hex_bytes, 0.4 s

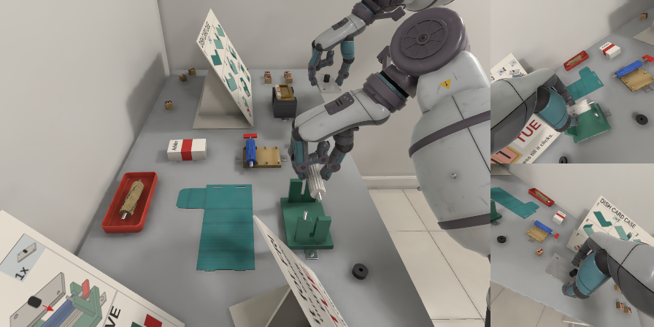R 231 329 792, 0 100 0, -100 0 0, 32, tips 22 22 154, 22 92 155, 9 56 78. L 124 343 401, 0 100 1, 100 0 6, 9, tips 22 -36 153, 24 -76 155, 9 -56 79. Camera 482, 0 63 78, 100 1 0

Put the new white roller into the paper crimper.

7FF800800800800800DC08008008008008008008008008007D7801849800800800FFF800800800800800800800800800
